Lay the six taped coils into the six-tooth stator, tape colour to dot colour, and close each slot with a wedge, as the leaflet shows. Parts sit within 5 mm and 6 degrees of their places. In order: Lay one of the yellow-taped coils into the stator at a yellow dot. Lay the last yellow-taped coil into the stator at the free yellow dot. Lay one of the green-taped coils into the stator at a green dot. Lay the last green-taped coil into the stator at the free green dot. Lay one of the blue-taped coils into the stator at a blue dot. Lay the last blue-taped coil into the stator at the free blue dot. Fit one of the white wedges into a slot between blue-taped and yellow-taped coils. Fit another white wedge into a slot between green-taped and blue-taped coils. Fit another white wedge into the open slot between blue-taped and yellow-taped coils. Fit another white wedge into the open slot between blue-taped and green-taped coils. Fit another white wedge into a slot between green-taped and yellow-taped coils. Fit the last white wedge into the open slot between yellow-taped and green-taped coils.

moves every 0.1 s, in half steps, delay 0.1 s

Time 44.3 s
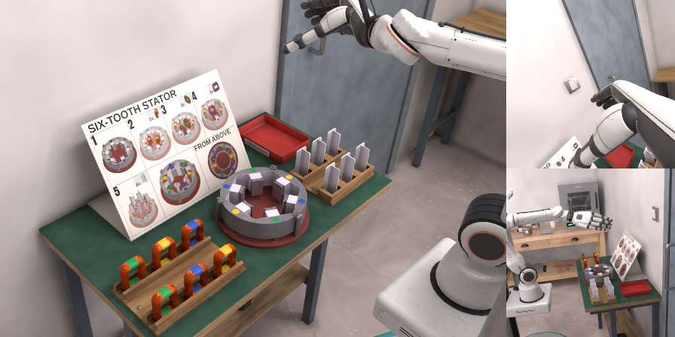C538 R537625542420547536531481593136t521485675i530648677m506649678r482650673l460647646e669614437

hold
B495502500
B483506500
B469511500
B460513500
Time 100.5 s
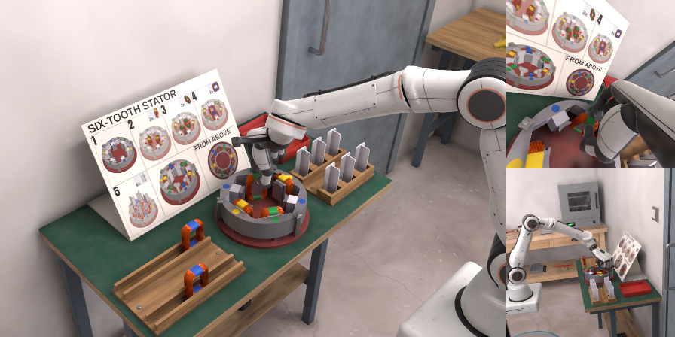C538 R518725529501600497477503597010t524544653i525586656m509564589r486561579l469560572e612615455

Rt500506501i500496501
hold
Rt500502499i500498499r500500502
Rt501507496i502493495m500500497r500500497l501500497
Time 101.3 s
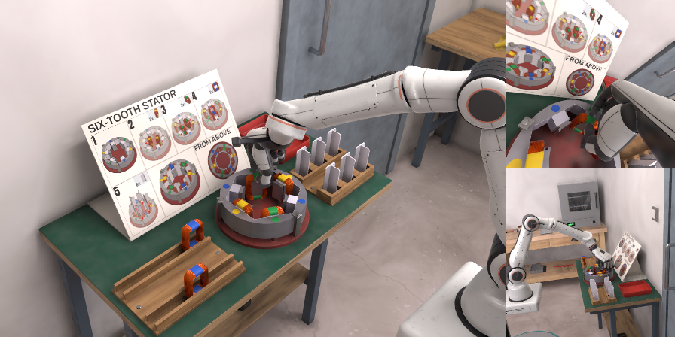C538 R518725529500600497477503597004t525548654i526584656m509561601r486557590l470556581e612615455

R498496505519500506500m500500496r500501496l500501497
R498496513m500500496r500501496l500501497
R498496517497502499500i502486493m500500496r500501496l500501497
R498496517490500499500
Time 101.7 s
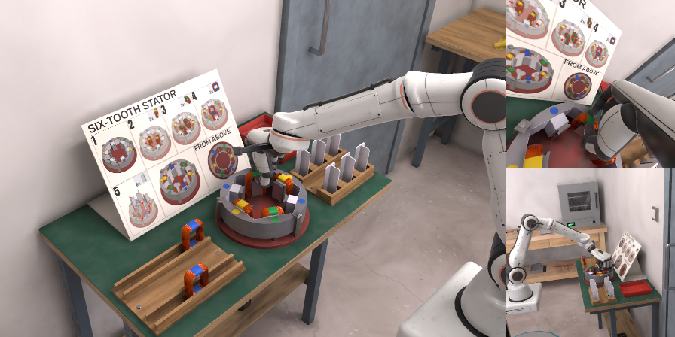C538 R517725531497600508477492597003t525548654i526584656m509561595r486558585l470558577e612614453

Rm500501497r499501497l500501497
R500496504497500499500
Rt502515494i502488494m500502498r499502498l500501498
hold
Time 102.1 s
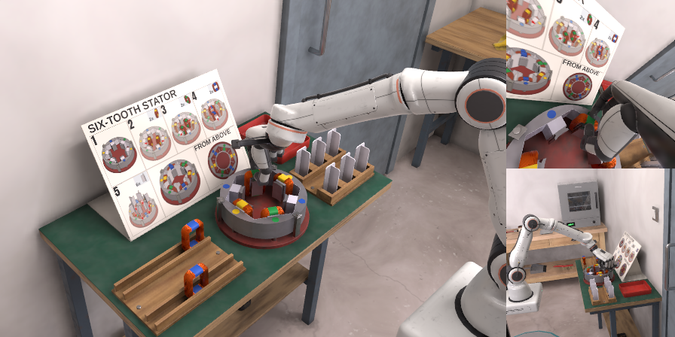C538 R517725533499600503477497597005t524547654i526583656m509562591r486559581l469559573e611615455

Rt502511496i502491496m500501499r500501499
Rt501504499i501497499m500499500r500499500
R502496504t500499500i500501500m500499501l500500501
Rt500499500
Rt500499499i499502499
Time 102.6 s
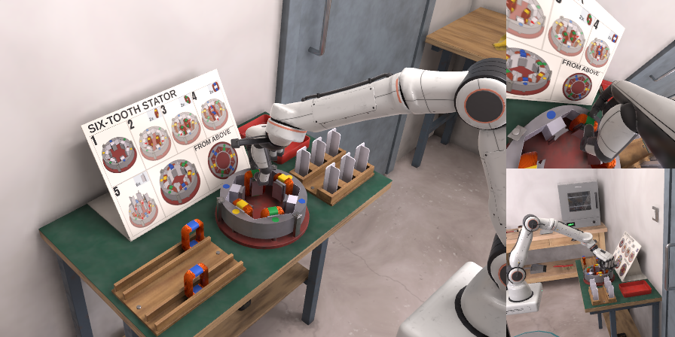C538 R517725533499600503477497597008t524544654i526584657m509563590r486559580l469559573e611615455

Rt500499499i499503499
Rt500495501i499507500m500499502r500499502l501499501
Rt500494501i499508500m500499508l501498505
Rm500500509r500499508l500499505
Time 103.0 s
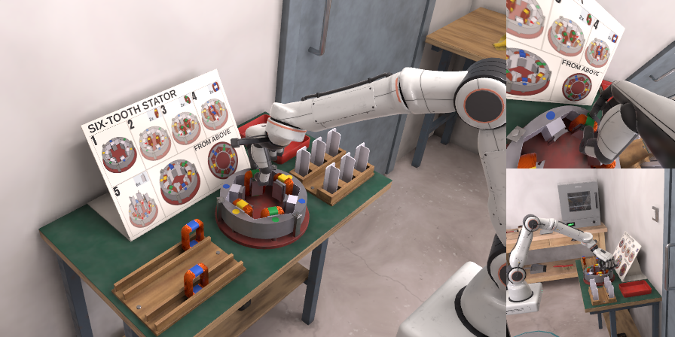C538 R517725533499600503477497597014t524540655i525589656m509562592r486558582l469558574e611615455

Rt500500499i500502501m500500509r500499506l501498506
Rt500502500m499500506l500500504
Rm499500504r500500503l501500502
R502492499m500500503r500500503l501500502
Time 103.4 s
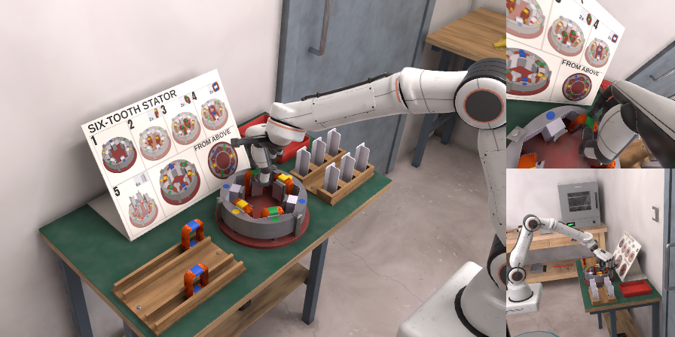C538 R517725533499600503477497597017t524539655i525593657m509562603r486557588l469557581e611615455

R501472497r500500503l501500502
R498454492501498502500r500500503
R480452468501490502500r500500503l500499502
R459464440500482500500
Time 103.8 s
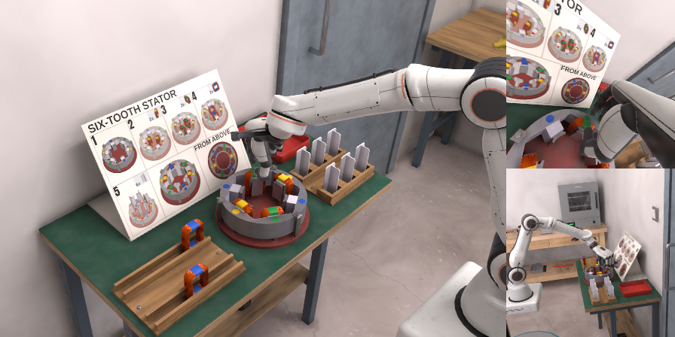C538 R516718532498600503476496597016t524540655i525593657m509561605r486557592l469557583e613614454

R442480422502478499500
R437494413500476500500
R436500412500474500500l501500500
R436498412498472501500
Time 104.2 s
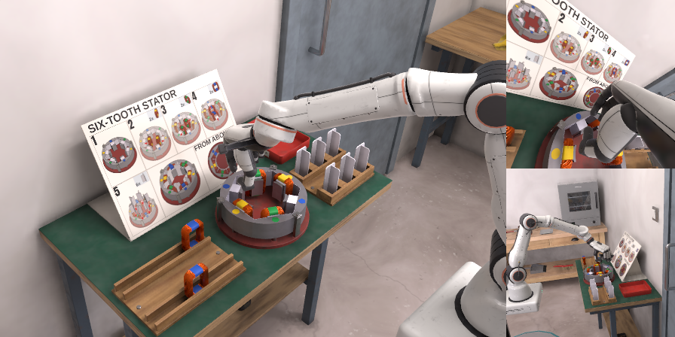C538 R503715514498600504459496591016t524540655i525593657m509561605r486557594l469556584e612614449

R434498408499472503500
R436500412499474503500
R440500414498474501500
R443500419498476501500
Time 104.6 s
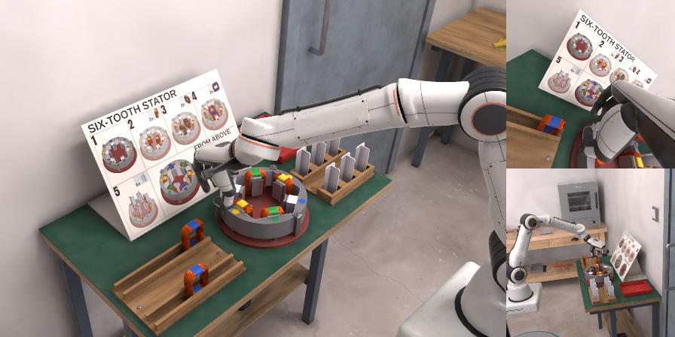C538 R488715495497600504442495581016t524540655i525593657m509561605r486557594l470556584e608615446

R456498440499482503500
R472498461499488503500
R489498479
hold
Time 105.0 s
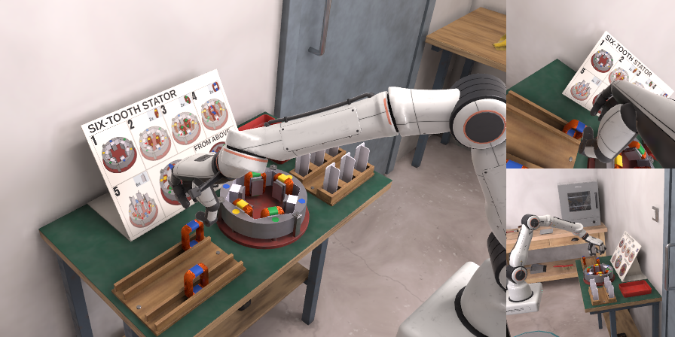C538 R479715483497600504432495573016t524540655i525593657m509561605r486557594l470556584e603617443

hold
R503496501498498501500
hold
R503498501
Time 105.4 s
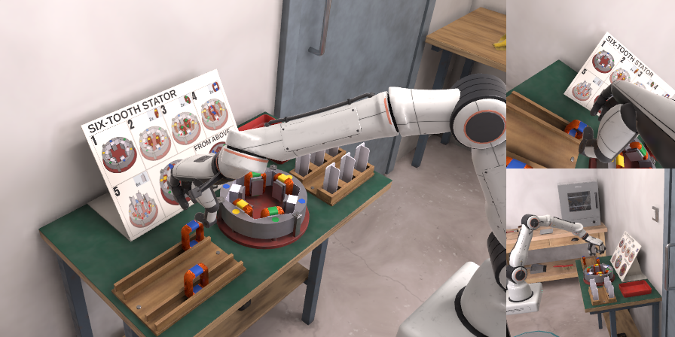C538 R479715482496600504432495573016t524540655i525593657m509561605r486557594l470556584e604617443

R503500501
R503512501
R503526501
R503532501
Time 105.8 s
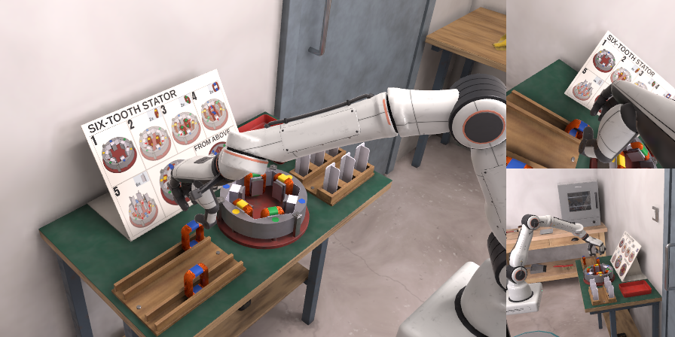C538 R479717483496600503432495573016t524540655i525593657m509561605r486557594l470556584e603617443

R502532499
R502528499
R504526498
R504514500
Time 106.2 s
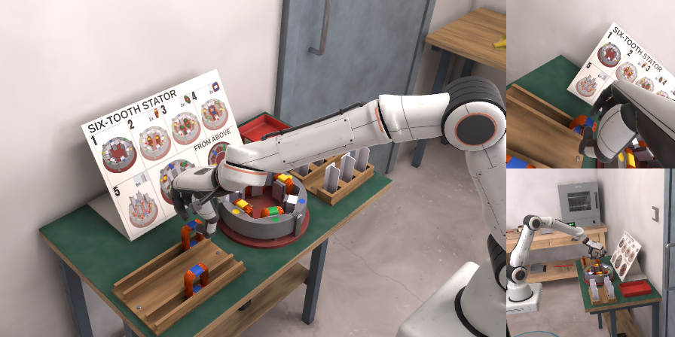C538 R479725483496600503432495573016t524540655i525593657m509561605r486557594l470556584e601619444

hold
hold
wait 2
Rt500505500i500495500
hold
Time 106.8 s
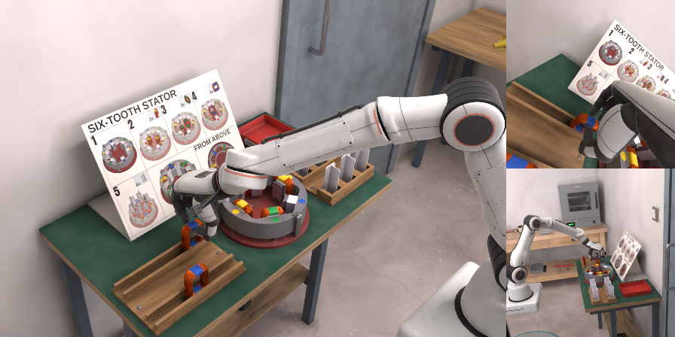C538 R479726483496600503432495573016t524540655i525593657m509561605r486557594l470556584e600619444

Ri500494500
Rt500502500i501494500
Rt500502500i501494500
Rt500503499i501494499
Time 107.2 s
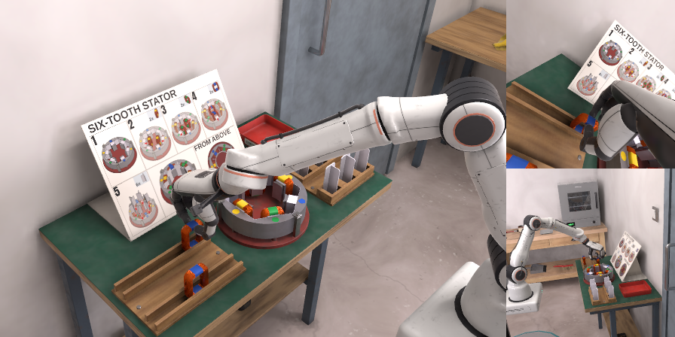C538 R479726483496600503432495573008t524545655i525585657m509561605r486557594l470556584e600619444

Rt500501498i500497498
Rt501507496i501492495m500500496r500501497l500500497
Rt501513494i502488493m500499495r500500496l501500496
Rt502514494i503487493m500500495r500500496
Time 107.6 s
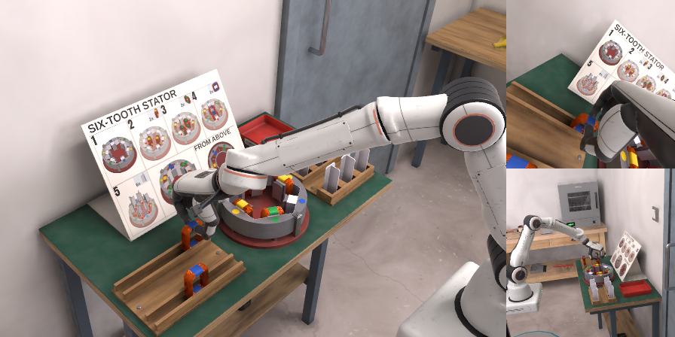C538 R479726483496600503432495573006t525545654i526583656m509562603r486557592l470556583e600619444

Rt502515494i503486493m500500495r500500496l501501496
R502494499m500500495r500500496
R502478499m500500496r500501496l501501497
R503454501m500500496r500501496l500501497
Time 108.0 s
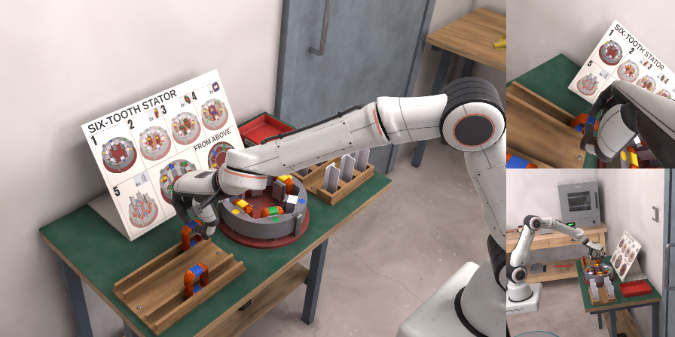C538 R479726483497600503432495573004t525546654i527582656m509561596r486557587l470557578e600619444

R503430501m500500496r500501496l500501497
R504416503m500500496r499501496l500501497
R513414511500496500500
R532424530500486500500m500502498r499501497l500501498
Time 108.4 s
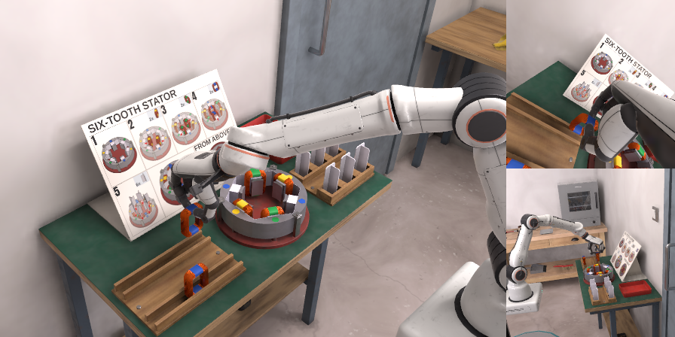C538 R479711483496600504431495573004t525546654i527582656m509561591r486558582l470558574e604617443

R554448550500478500500
R569476565498472501500m500502498r500502498l500501499
R574496569498470501500
R569502565498472501500
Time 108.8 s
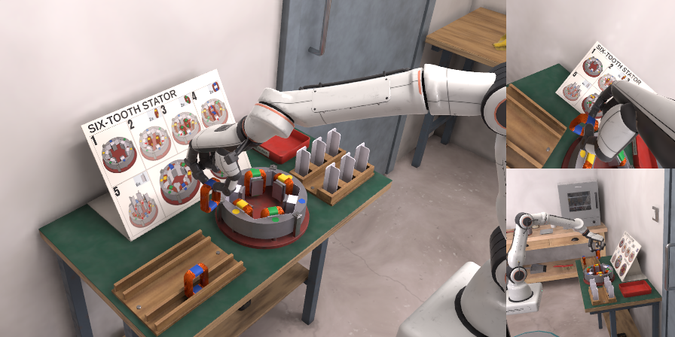C538 R491702494495600503420494559005t525546654i527582656m509564589r486559580l469560572e616612445

R563502557500476500500
R558502553500478500500
R553502548499480498500
R554502550499478498500
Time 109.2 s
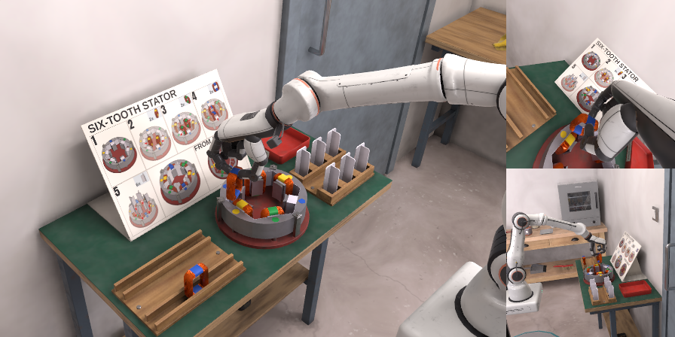C538 R504704506495600502410494543006t525546654i527582656m509564589r486560580l469560572e625609447

R550502546500480500500
R544500540500482500500
R532498526500488500500
hold
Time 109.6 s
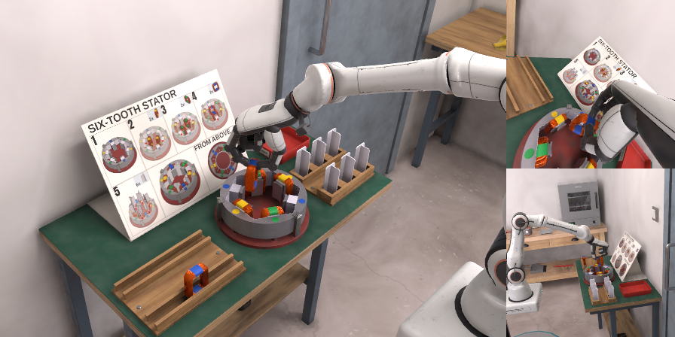C538 R513704516494600502405494530006t525546654i527582656m509564589r486560580l469560572e627609450

hold
R502498499499500498500
hold
hold
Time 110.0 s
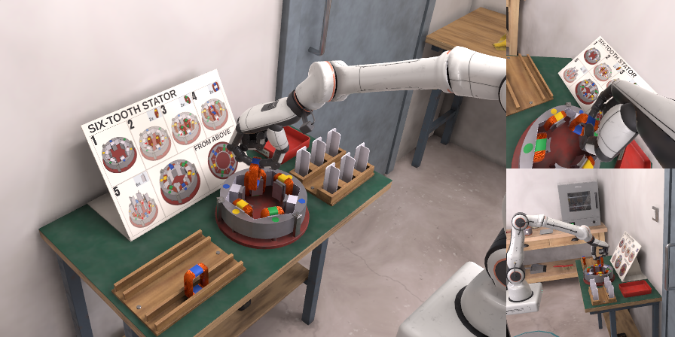C538 R514705516495600501404495529006t525546654i527582656m509564589r486560580l469560572e628609450

R502508499
R502524499501500497500
R502540499
R503548501
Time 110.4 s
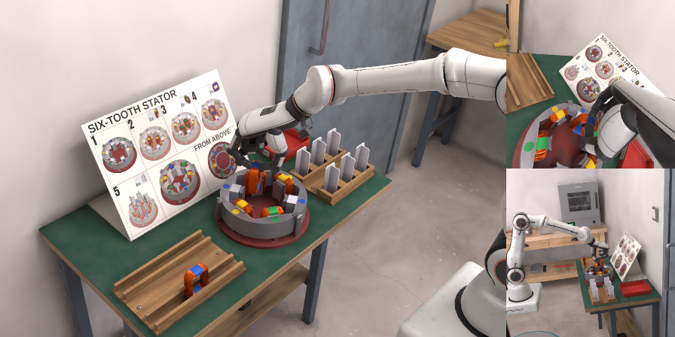C538 R514708516496600501404496529006t525546654i527582656m509564589r486560580l469560572e626610451

R503554501
R502552499501500502500
R503544496501500506500
R504532498504500512500
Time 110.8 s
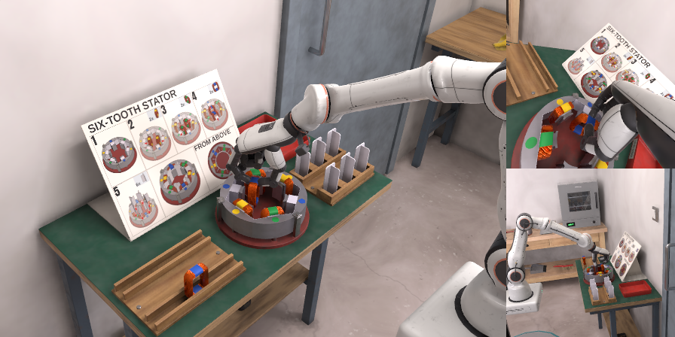C538 R514721516496600501404496528006t525546654i527582656m509564589r486560580l469560572e623611454

R504520500503500514500
R504512498504500516500
R500506500503500514500
R499502503502500512500
